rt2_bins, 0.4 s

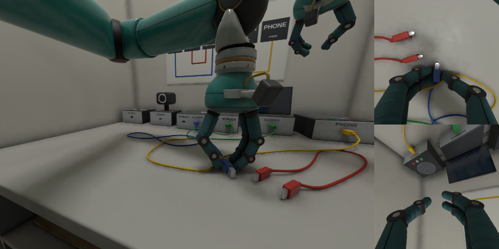R 682 13 1120, 77 -13 -63, 17 99 0, 20, tips 0 -19 145, 12 18 147, -12 18 147. L 383 129 873, 0 1 -100, -72 70 0, 20, tips 0 19 146, 12 -18 147, -12 -18 147. Base. Head 38 12. Camera 172 57 983, 77 60 -21, 62 -79 0

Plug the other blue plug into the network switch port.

0 128 128 128 128 128 128 215 128 128 128 128 128 128 128 128 128 128 128 127 128 128 128 228 128 124 128 128 133 128 128 132 128 128 128 128 128 128
